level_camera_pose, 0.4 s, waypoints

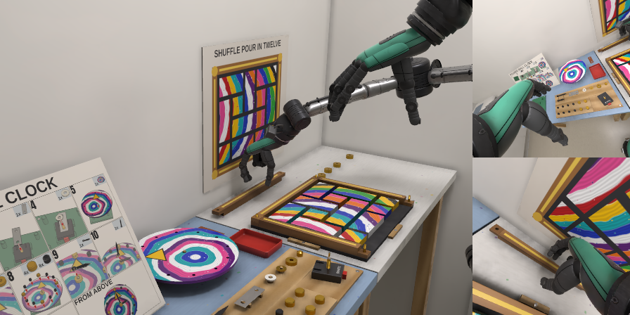R 66 510 1340, 1 100 0, -84 1 55, 48, tips 15 15 124, 24 78 125, 6 79 125, -10 40 66, -22 40 60. L 217 188 782, 0 100 0, 96 0 -28, 96, tips 15 12 123, 21 -106 124, 4 -106 125, -13 -107 122, -28 -104 102. Base. Camera 574, 0 32 95, 100 -1 0
R516627585501600500416501555048t500500500i500500500m500500500r500500500l500500500 L554547445500600500596500472096t500500500i500500500m500500500r500500500l500500500 B500500500

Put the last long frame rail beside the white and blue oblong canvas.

R516634591500600500416500555050t500499500m500501500
